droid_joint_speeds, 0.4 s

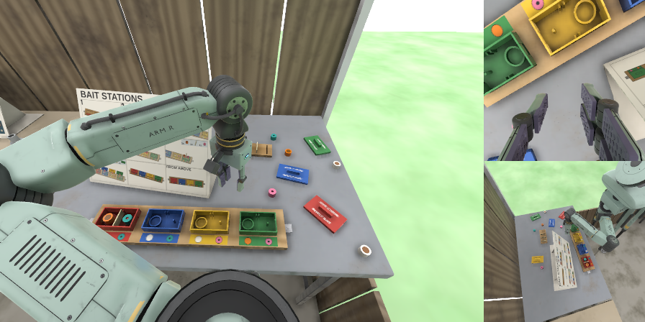R joints -61 104 72 130 -112 -94 -30, 563 -45 103, 0 1 -100, 67 74 1, 40. Torso joints 611. Base. Camera 235 -14 522, 69 -12 -72, -17 -98 0

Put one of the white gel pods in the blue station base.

[0.88, 0.05, 0.20, -0.44, 0.11, 0.03, 0.36, 0.67, 0.003, 0.000, 0.000, 0.000]
